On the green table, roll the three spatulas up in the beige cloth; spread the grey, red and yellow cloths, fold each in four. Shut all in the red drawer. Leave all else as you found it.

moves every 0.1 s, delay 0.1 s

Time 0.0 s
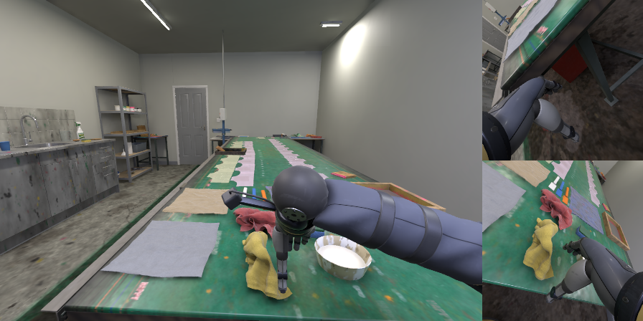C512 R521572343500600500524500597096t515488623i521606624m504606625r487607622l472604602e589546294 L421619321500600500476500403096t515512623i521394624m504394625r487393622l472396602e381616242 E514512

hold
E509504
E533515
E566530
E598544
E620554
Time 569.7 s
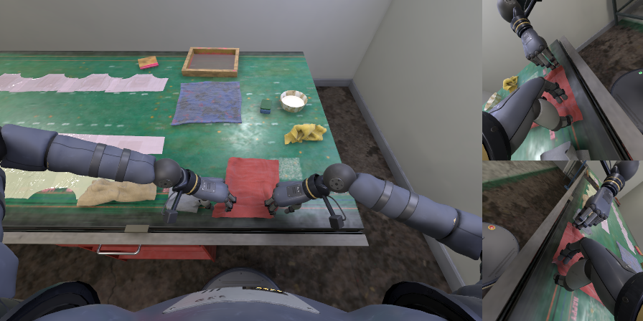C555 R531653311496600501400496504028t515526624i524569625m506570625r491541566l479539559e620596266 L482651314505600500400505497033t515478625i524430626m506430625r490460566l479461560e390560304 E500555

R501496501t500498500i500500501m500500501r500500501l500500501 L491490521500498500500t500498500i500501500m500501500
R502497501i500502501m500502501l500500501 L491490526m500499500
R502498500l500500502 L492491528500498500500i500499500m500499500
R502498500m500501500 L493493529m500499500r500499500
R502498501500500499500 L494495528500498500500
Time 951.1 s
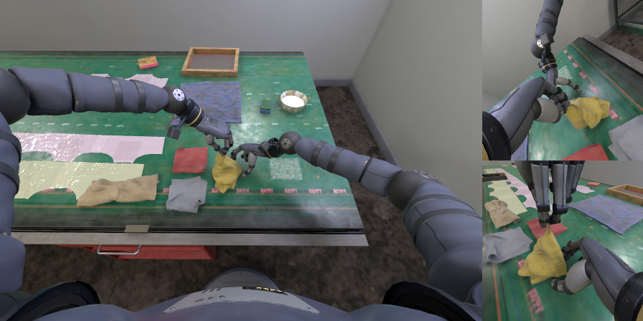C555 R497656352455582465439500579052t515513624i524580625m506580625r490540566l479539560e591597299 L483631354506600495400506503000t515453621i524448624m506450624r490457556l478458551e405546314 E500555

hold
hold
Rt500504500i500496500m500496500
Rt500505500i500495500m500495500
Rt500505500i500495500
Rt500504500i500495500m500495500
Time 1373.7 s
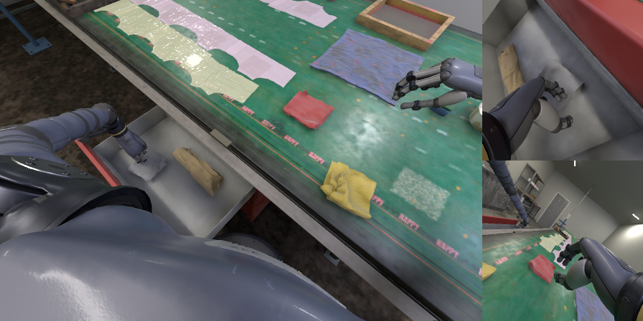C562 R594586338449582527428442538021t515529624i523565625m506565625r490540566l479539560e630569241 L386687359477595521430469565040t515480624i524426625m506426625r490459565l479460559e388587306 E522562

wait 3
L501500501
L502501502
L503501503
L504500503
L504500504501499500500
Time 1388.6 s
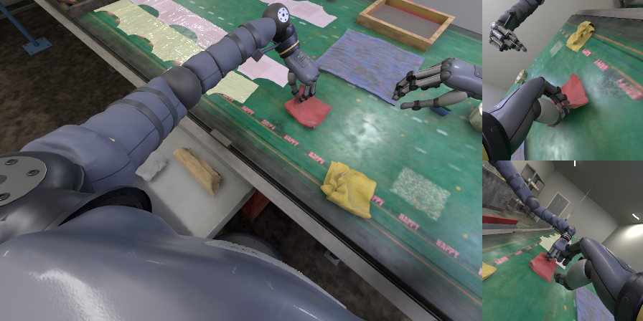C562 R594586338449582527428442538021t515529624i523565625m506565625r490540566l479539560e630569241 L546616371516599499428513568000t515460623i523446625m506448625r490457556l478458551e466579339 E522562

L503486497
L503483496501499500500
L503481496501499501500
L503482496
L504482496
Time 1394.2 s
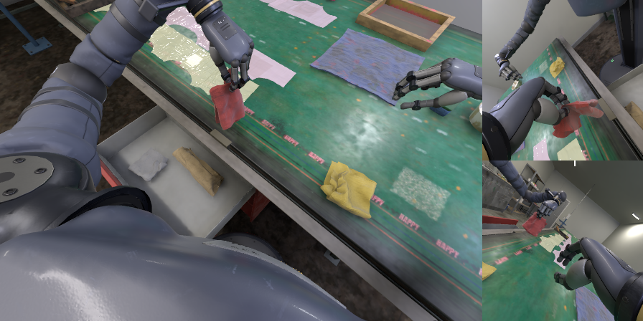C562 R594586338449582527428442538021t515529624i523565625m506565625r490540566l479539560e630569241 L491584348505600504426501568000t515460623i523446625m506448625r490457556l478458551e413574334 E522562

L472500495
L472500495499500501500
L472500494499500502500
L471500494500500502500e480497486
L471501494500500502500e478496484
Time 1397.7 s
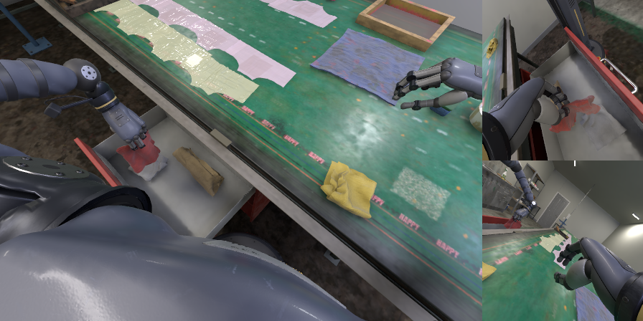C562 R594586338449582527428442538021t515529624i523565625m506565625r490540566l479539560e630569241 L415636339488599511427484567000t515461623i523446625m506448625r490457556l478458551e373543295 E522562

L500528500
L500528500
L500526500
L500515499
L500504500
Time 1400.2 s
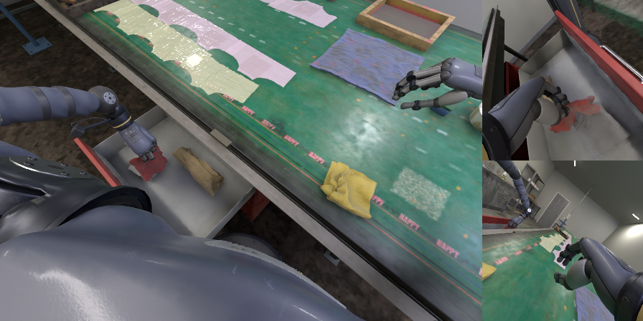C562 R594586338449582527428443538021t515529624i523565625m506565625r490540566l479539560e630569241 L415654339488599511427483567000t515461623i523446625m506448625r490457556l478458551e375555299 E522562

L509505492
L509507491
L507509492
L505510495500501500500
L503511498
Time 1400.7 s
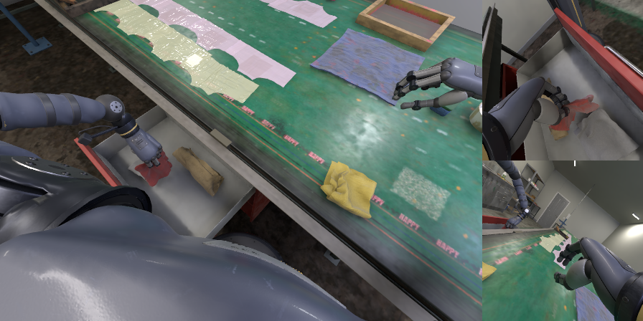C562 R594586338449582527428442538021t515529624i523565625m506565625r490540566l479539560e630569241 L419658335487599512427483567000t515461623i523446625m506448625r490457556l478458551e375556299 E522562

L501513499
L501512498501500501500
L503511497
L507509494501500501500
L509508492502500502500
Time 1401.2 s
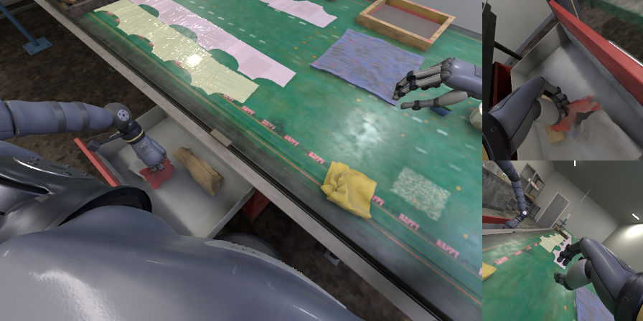C562 R594586338449582527428443538021t515529624i523565625m506565625r490540566l479539560e630569241 L420665334486598513428481567000t515461623i523446625m506448625r490457556l478458551e376561300 E522562

L509508491502500502500
L509508492502500502500
L509508493
L508509492501500501500
L508509492501500502500
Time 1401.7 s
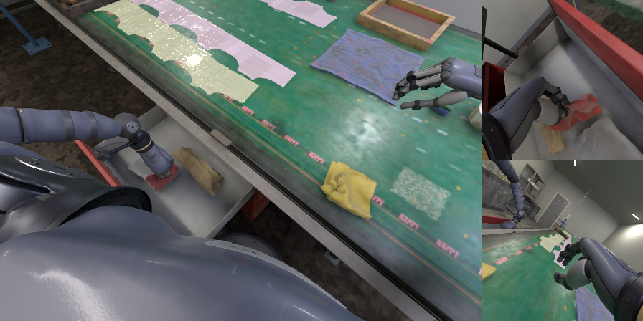C562 R594586338449582527428442538021t515529624i523565625m506565625r490540566l479539560e630569241 L425669329483597516429477566000t515461623i523446625m506448625r490457556l478458551e376564300 E522562

L508508492502500502500
L508508492
L509508492501500501500
L507506494501500501500
L505504496501500501500
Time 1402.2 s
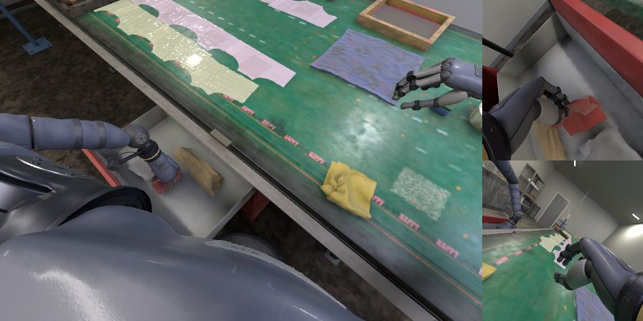C562 R594586338449582527428442538021t515529624i523565625m506565625r490540566l479539560e630569241 L430674325480596518429473566000t515461623i523446625m506448625r490457556l478458551e377568301 E522562

L503502498
L501501499
hold
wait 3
L502502498
L504504497501499501500
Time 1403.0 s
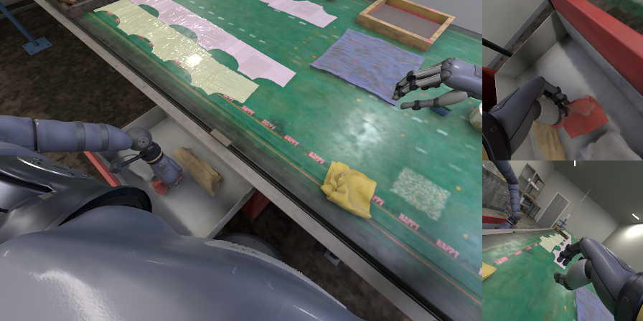C562 R594586338449582527428442538021t515529624i523565625m506565625r490540566l479539560e630569241 L431675324480596519430472565000t515461623i523446625m506448625r490457556l478458551e378569301 E522562

L506506495501499502500
L507507493502500502500
L507508493
L507508493501500501500
L508508493501500502500
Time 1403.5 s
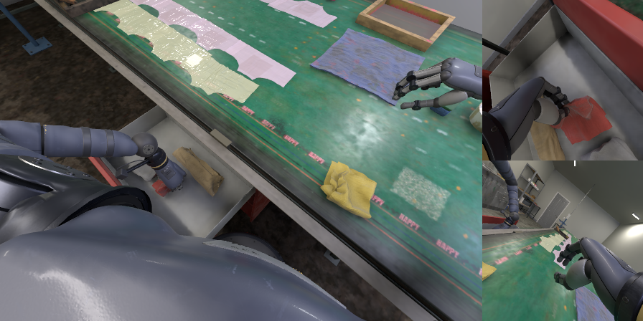C562 R594586338449582527428442538021t515529624i523565625m506565625r490540566l479539560e630569241 L434678322477595521430469564000t515461623i523446625m506448625r490457556l478458551e379573301 E522562

L508508492501500502500
L508507492502500501500
L508507493502500501500
L508507493
L508507493501500501500e505507503
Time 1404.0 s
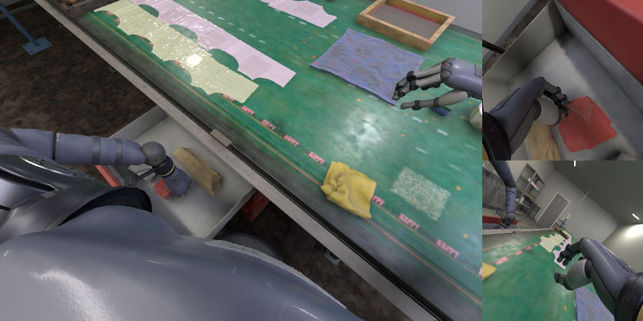C562 R594586338449582527428442538021t515529624i523565625m506565625r490540566l479539560e630569241 L438683317474594524431465563000t515461623i523446625m506448625r490457556l478458551e381579301 E522562

L508506492501500501500
L508506493501500501500
L507505493501500501500
L505504495
hold
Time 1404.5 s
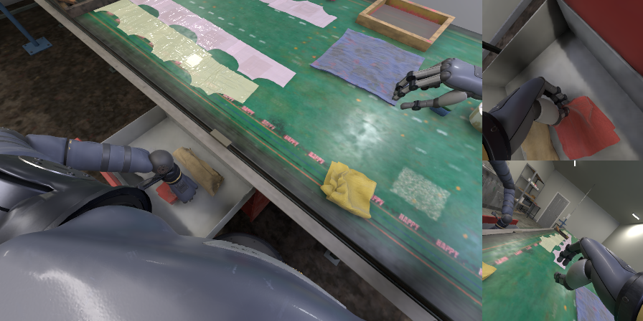C562 R594586338449582527428442538021t515529624i523565625m506565625r490540566l479539560e630569241 L442686314473593526432463563000t515461623i523446625m506448625r490457556l478458551e383582301 E522562

hold
hold
hold
L501500499t500494499i500502500m500502499
L502500499t500501500i500497500m501496500r500502503l500500501
L503500498500500501500t500509501i500490501m501489501r500503508l501502506
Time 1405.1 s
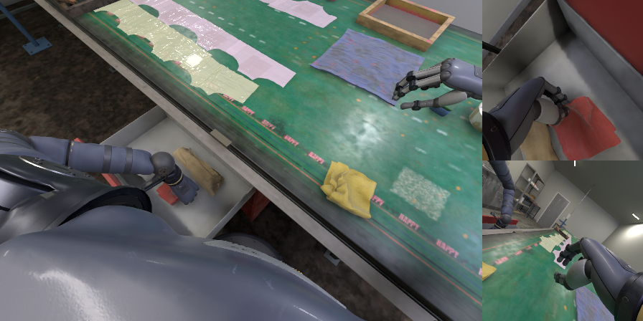C562 R594586338449582527428442538021t515529624i523565625m506565625r490540566l479539560e630569241 L443687313473593526432463563000t516460624i523446625m506448625r490457556l478458551e383583301 E522562

L503501497t499512500i500488500m500487500r500502505l501502507
L503501497m500490500r500500503
L503500497t500505500m500495500r500500502l500501503
L503500497
L502501498r500500502
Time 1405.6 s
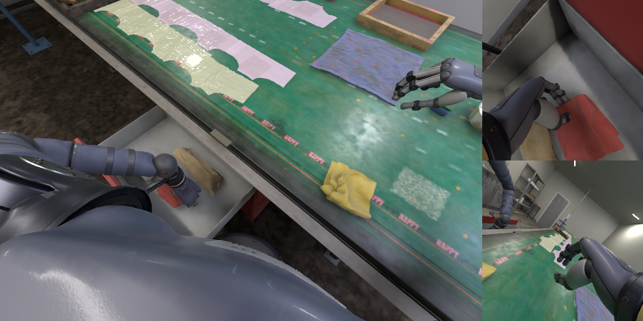C562 R594586338449582527428442538021t515529624i523565625m506565625r490540566l479539560e630569241 L445687311472592526432462563023t515472624i524434625m506434625r490460563l479461559e384584301 E522562

Lr500500502
L500500500
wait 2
L503500497499500499500
L506500494
L509500492498500499500
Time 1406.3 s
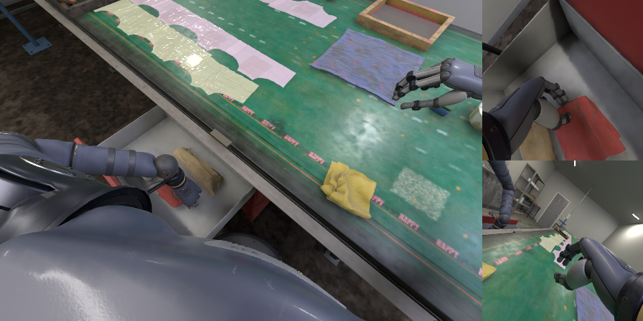C562 R594586338449582527428442538021t515529624i523565625m506565625r490540566l479539560e630569241 L445687311472593525432463563024t515473624i524434625m506434625r490460566l478461559e384585301 E522562

L509500492498500498500
L507498494498500497500
L505494495498500497500
L504489496498500497500
L503485498497500497500
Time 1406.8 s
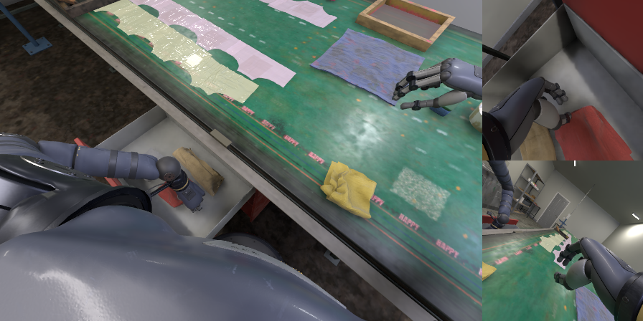C562 R594586338449582527428442538021t515529624i523565625m506565625r490540566l479539560e630569241 L450686307476595522430468564024t515472624i524434625m506434625r490460566l478461559e385586301 E522562

L501484499497500497500
L500485500498500498500
L500486501498500498500
L499486502497500497500
L499487502497500497500
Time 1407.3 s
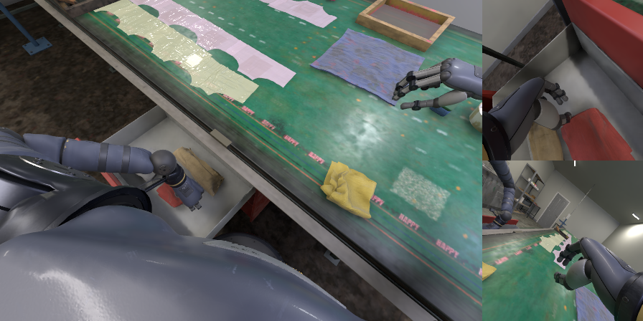C562 R594586338449582527428442538021t515529624i523565625m506565625r490540566l479539560e630569241 L450678306481597518429474565024t515472624i524434625m506434625r490460566l478461559e382580301 E522562

L499487503498500498500
L499486503498500498500
L497486504497500497500
L497489504
L498492503499500499500
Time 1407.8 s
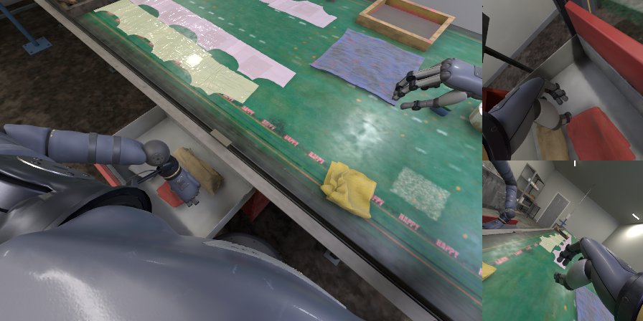C562 R594586338449582527428442538021t515529624i523565625m506565625r490540566l479539560e630569241 L450670308486598513428481567024t515472624i524434625m506434625r490460566l478461559e379574301 E522562

L500495501499500499500
hold
hold
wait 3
L499501499
hold
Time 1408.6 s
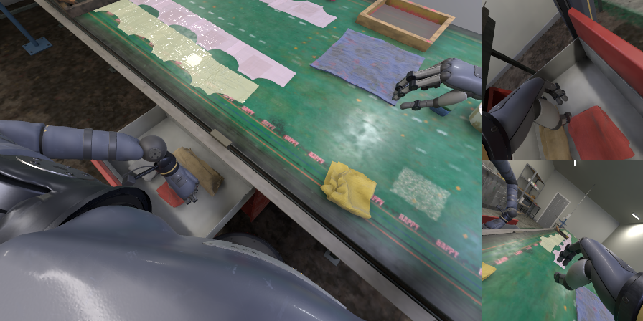C562 R594586338449582527428442538021t515529624i523565625m506565625r490540566l479539560e630569241 L449668308487599511428483567024t515472624i524434625m506434625r490460566l478461559e379572301 E522562

hold
hold
L497491504t500506500i500494500m500494500
L492480508499500499500
L489471512499500498500
L488465514498500498500
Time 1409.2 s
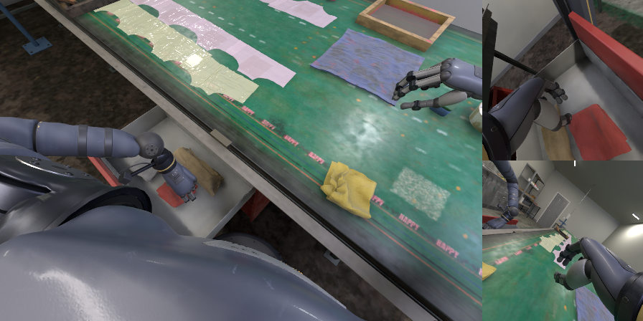C562 R594586338449582527428442538021t515529624i523565625m506565625r490540566l479539560e630569241 L448664310488599511427484567033t515477624i524429625m506429625r490460566l478461559e377568301 E522562

L489462514498500498500
L490462513498500498500
L493461513498500497500
L495461513497499497500
L498460514497498497500
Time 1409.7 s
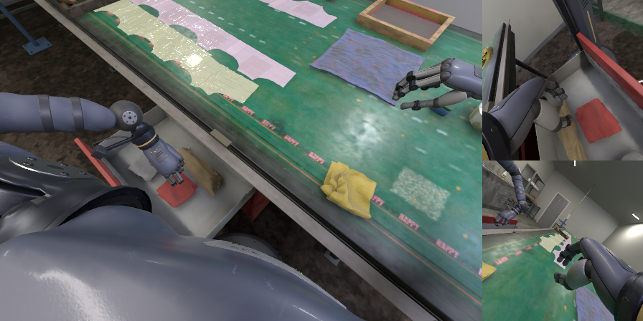C562 R594586338449582527428442538021t515529624i523565625m506565625r490540566l479539560e630569241 L442643317493599508427489567036t515478624i524428625m506428625r490460566l478461559e374552298 E522562

L501460516497497497500
L504460517497496497500
L506462517497495497500
L509465516497495497500
L513467516497495497500
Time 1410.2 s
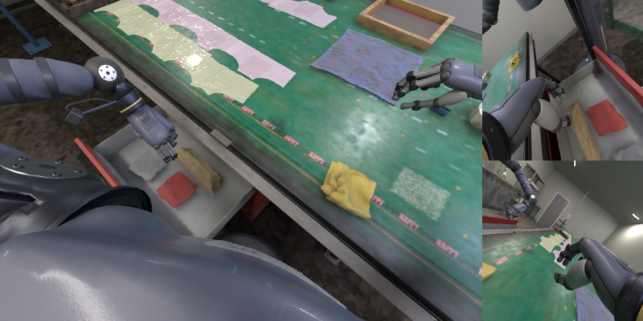C562 R594586338449582527428442538021t515529624i523565625m506565625r490540566l479539560e630569241 L444621326498600502422498563036t515478624i524428625m506428625r490460566l478461559e373544295 E522562

L519470514498494498500
L524472513498493498500
L530474512499493498500
L534477512499492498500
L531482509499493499500
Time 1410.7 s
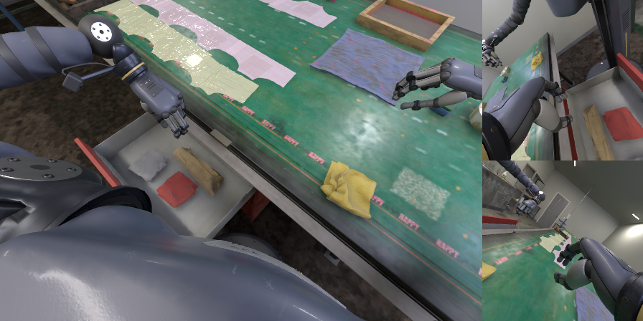C562 R594586338449582527428443538021t515529624i523565625m506565625r490540566l479539560e630569241 L455604333503600498416503553036t515478624i524428625m506428625r490460566l478461559e375552301 E522562

L524487506500495499500e511515516
L513493503500497499500
hold
L500500500
hold
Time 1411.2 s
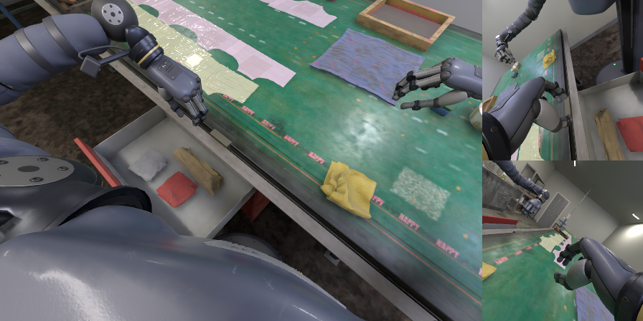C562 R594586338449582527428442538021t515529624i523565625m506565625r490540566l479539560e630569241 L466598336505600497411505546036t515478624i524428625m506428625r490460566l478461559e380560308 E522562

hold
L502500499500500499500
L506499498500500497500
L513498498499500495500
L520497497498500492500
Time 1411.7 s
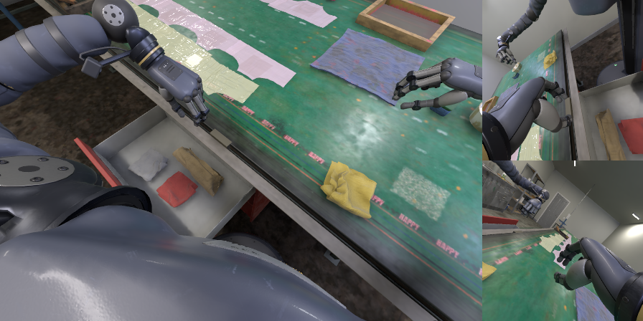C562 R594586338449582527428442538021t515529624i523565625m506565625r490540566l479539560e630569241 L467598336507600497412507546036t515478624i524428625m506428625r490460566l478461559e380560308 E522562

L527495496497499489500e506506507
L533492495496499487500e506507508
L538489494495498484500e510510510
L542486493493497482500e512513511
L545483492492497481500e514513513
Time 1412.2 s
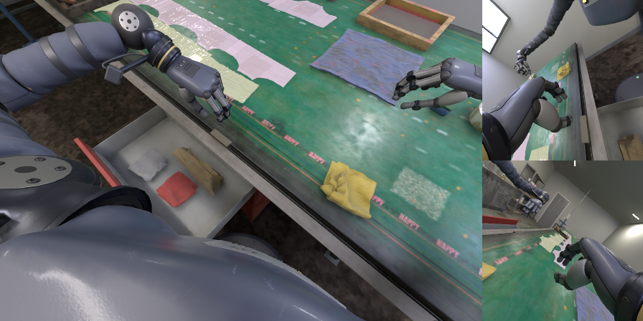C562 R594586338449582527428443538021t515529624i523565625m506565625r490540566l479539560e630569241 L484594333528595491415529543036t515478624i524428625m506428625r490460566l478461559e384565312 E522562

L548479492491496480500e517513515
L550475492489495479500e518514515
L550472492487493479500e520515515
L550471493485492480500e523514516
L549470494483491482500e526514517
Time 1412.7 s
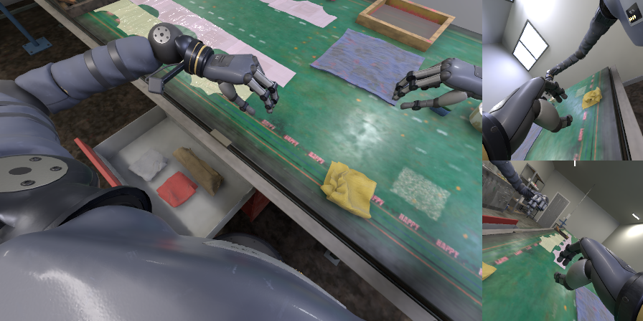C562 R594586338449582527428443538021t515529624i523565625m506565625r490540566l479539560e630569241 L512581328562575478430566527036t515478624i524428625m506428625r490460566l478461559e394573320 E522562

L548471495481491484500e529515517
L547474496480490486500e531513517
L546479497479489490500e533510517
L544486496478489494500e535510516
L543493494478489498500
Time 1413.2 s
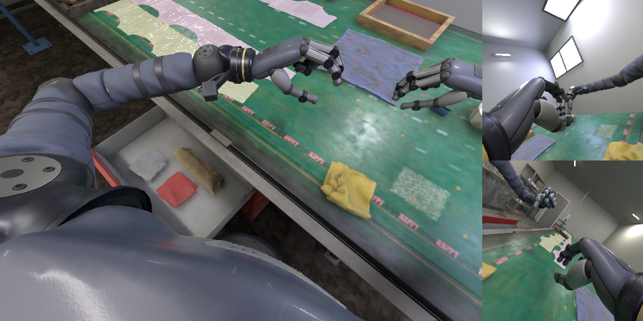C562 R594586338449582527428443538021t515529624i523565625m506565625r490540566l479539560e630569241 L540565325584545469449585487036t515478624i524428625m506428625r490460566l478461559e410579330 E522562

L543502492478489502500
L542507489479489506500e542504513
L541508486481490509500e546500512
L539511482484491512500e548494512
L535517478487492515500e550491509
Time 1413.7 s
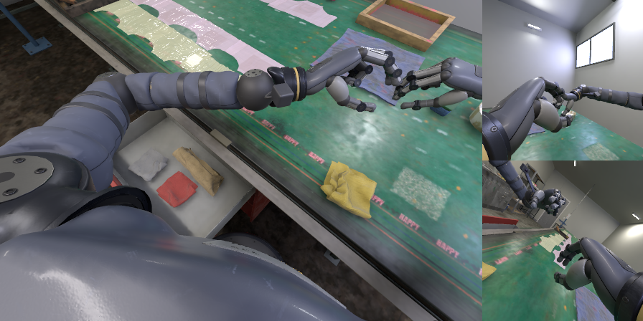C562 R594586338449582527428443538021t515529624i523565625m506565625r490540566l479539560e630569241 L563566320587538470451568445036t515478624i524428625m506428625r490460566l478461559e433581338 E522562

L530523474490492518500
L523527471493493521500
L515530469496494522500
L508531470499494522500e543481500
L502530471502495523500e542479498
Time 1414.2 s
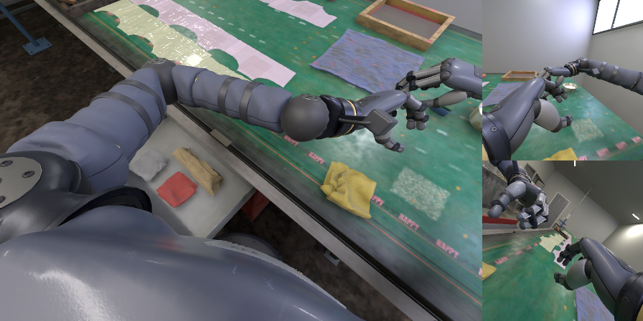C562 R594586338449582527428443538021t515529624i523565625m506565625r490540566l479539560e630569241 L578580305574562473442538428036t515478624i524428625m506428625r490460566l478461559e459576341 E522562

L497528474504496523500e540479495
L492527477506496522500e537480493
L487524480508496521500e533483492
L484521484509496519500e530483491
L483517487510497518500e527483491
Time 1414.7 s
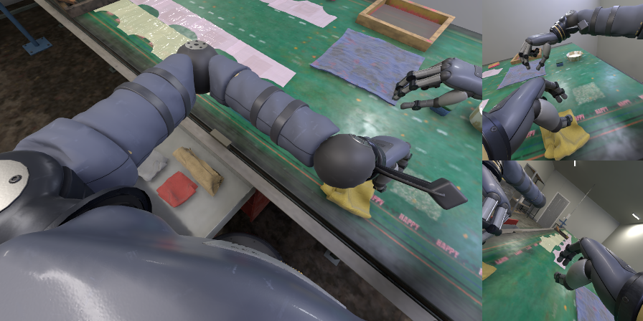C562 R594586338449582527428442538021t515529624i523565625m506565625r490540566l479539560e630569241 L574597291544589485436519425036t515478624i524428625m506428625r490460566l478461559e480565338 E522562

L483514490510498516500e524485490
L484511493509498514500
L486508495508498512500
L488505497507498509500
L490503498506499507500
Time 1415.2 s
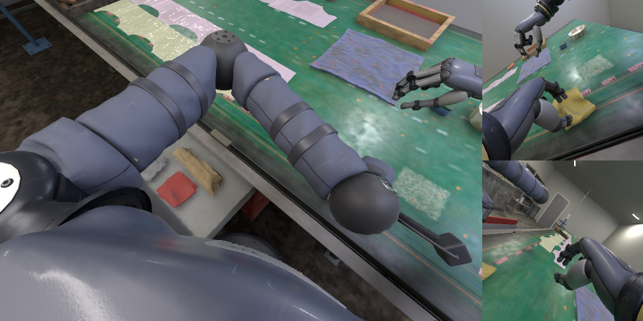C562 R594586338449582527428442538021t515529624i523565625m506565625r490540566l479539560e630569241 L564605287517598503435514425036t515478624i524428625m506428625r490460566l478461559e492559333 E522562

L493502499505499505500
L496501499503499503500e505493498
Le503496498
L500500500
hold
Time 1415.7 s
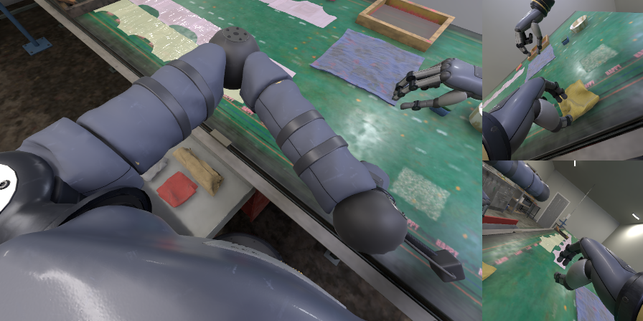C562 R594586338449582527428442538021t515529624i523565625m506565625r490540566l479539560e630569241 L560606287509599511436514425036t515478624i524428625m506428625r490460566l478461559e496556331 E522562

hold
L500504500t500501500m500499500
L501508499500499500500e500514499
L502512499500497500500e501525496
L503516500500497501500e501528494
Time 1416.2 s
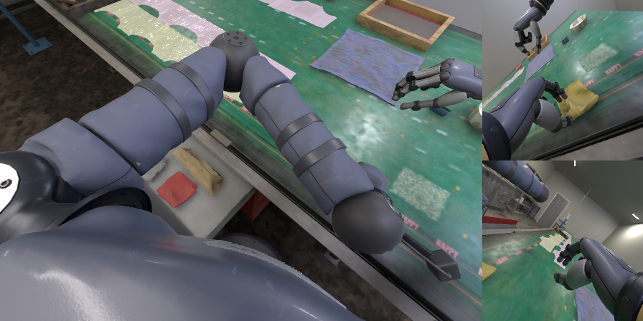C562 R594586338449582527428442538021t515529624i523565625m506565625r490540566l479539560e630569241 L561608287509599511437514424037t515479624i524428625m506427625r490460566l478461559e496562330 E522562

L503517500500498501500e499527494
L502517500500498500500e497528494
L502517500500498499500e496527494
L502516501e495525494
L501513502500499500500e495520495
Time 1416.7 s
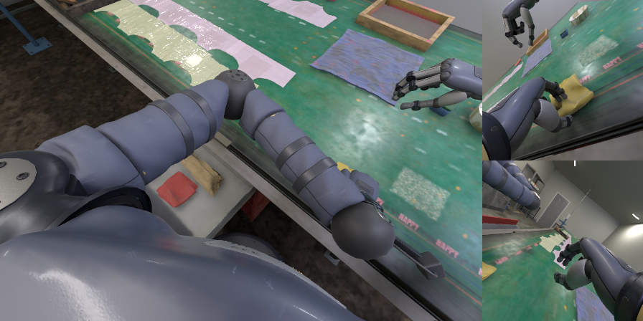C562 R594586338449582527428442538021t515529624i523565625m506565625r490540566l479539560e630569241 L562617287508599511440514421037t515479624i524428625m506427625r490460566l478461559e495574327 E522562

L500510501e496515496
L500505500
hold
L500500500
hold
hold
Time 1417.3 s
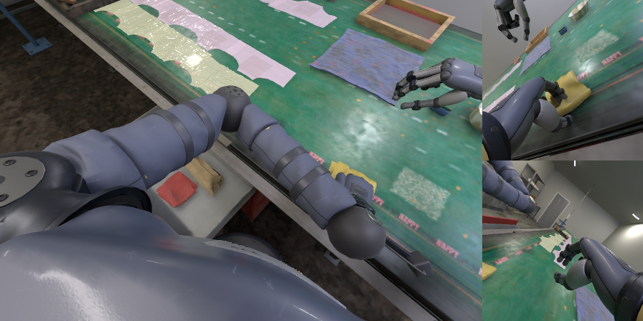C562 R594586338449582527428442538021t515529624i523565625m506565625r490540566l479539560e630569241 L562621287508599511440514421037t515479624i524428625m506427625r490460566l478461559e493581325 E522562

L500501500
hold
L500502500
L500502500
L500502500
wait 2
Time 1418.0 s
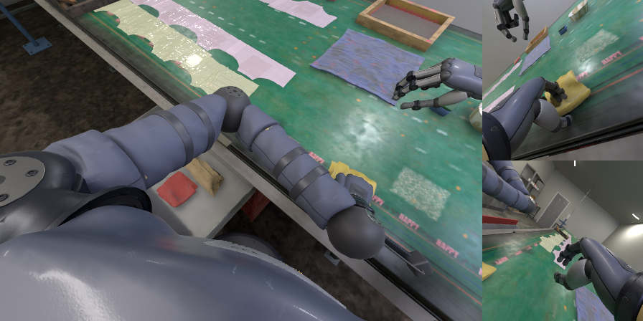C562 R594586338449582527428442538021t515529624i523565625m506565625r490540566l479539560e630569241 L563622287508599511440514421037t515479624i524428625m506427625r490460566l478461559e493581325 E522562

hold
Lt501500501
hold
Lt501501501
L500503501
Lt501496500i500503500m500504500
L501502502t500490500i500511500m500511500
Lt500495499i500501500m500501500
L502502504t501487497i500504499m500504498r500500498l501499499
L502501504t502480495i499507498m499507497r500500497l501500497
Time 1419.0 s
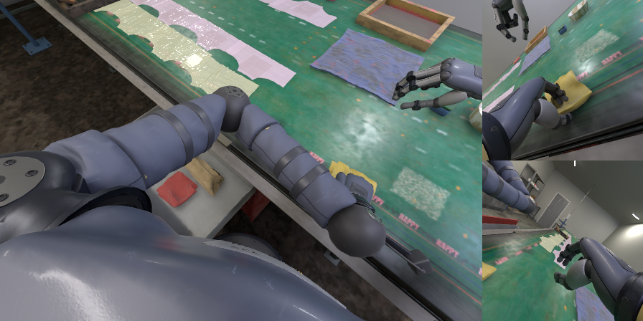C562 R594586338449582527428442538021t515529624i523565625m506565625r490540566l479539560e630569241 L563622288508599511440513421027t515474624i524433625m506432625r490460566l478461559e493581326 E522562

L502501503t502479494i499510498m499511497l501500497
L502500503t501487496m500507498r500500497l501500497
L502501503t500493498i499505499m500504499r500500497
L502501503m500503499l500500498
Lr500500497l500500498
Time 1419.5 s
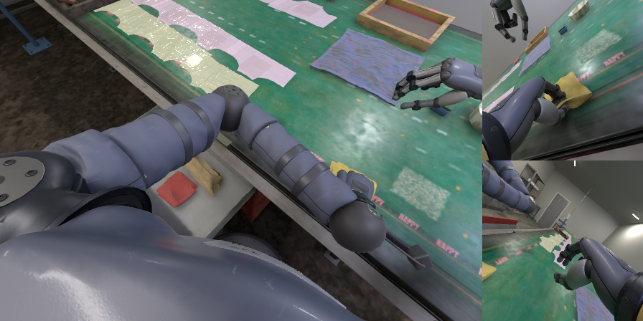C562 R594586338449582527428442538021t515529624i523565625m506565625r490540566l479539560e630569241 L564622290508599511440514421001t517457620i523440624m506441623r490460561l479461555e493581326 E522562

Lt500497499i500504499m500503500l500500498
Lt500499500i500503499m500502500r500499497l500499498
Lt499501501i500502500m500501501l500499498
Lt499502501
L500501501t500495498i500504499m500503499r500498499l500499500
L501501501t501489496i499507498m500506498l500499500
L501501502
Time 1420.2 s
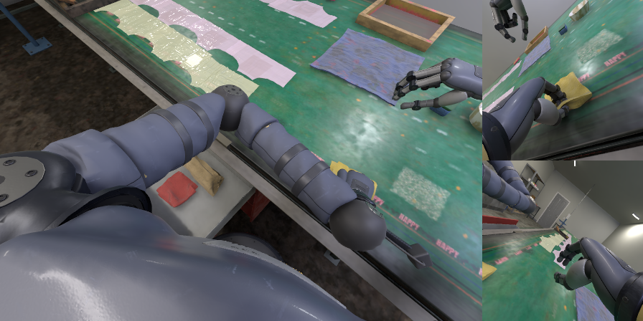C562 R594586338449582527428442538021t515529624i523565625m506565625r490540566l479539560e630569241 L564622290508599511440514421001t516458621i523442624m506442624r490458557l478459552e492581326 E522562

L501501502m500505498r499499499l500499499
L501501502t501488496i499507498m500506498
L501501502
Li499508497
Lt500487495i499509497m499506497
hold
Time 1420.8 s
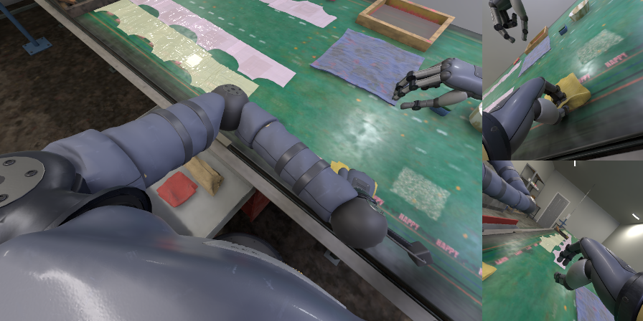C562 R594586338449582527428442538021t515529624i523565625m506565625r490540566l479539560e630569241 L565622291508599511440514421000t517458622i523442625m506444624r490457556l478458551e492581326 E522562

hold
L500502501
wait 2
L500498501
L501497502e498506499
L501494502500501500500e497508498
L500492501m500506497e497505499
L501490500500501499500e499500500
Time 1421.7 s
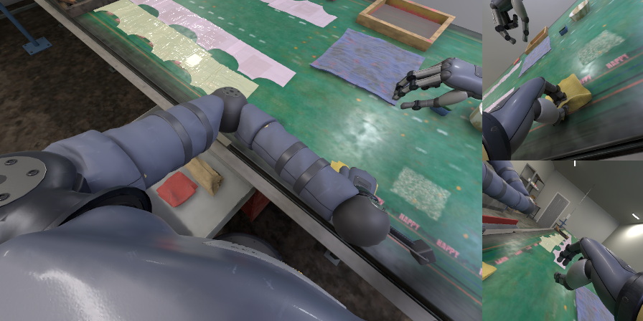C562 R594586338449582527428442538021t515529624i523565625m506565625r490540566l479539560e630569241 L565621291508599511440513421000t516457622i523442625m506444624r490457556l478458551e492582326 E522562

L501490501500501500500
L501492501500501500500
L501494501
hold
hold
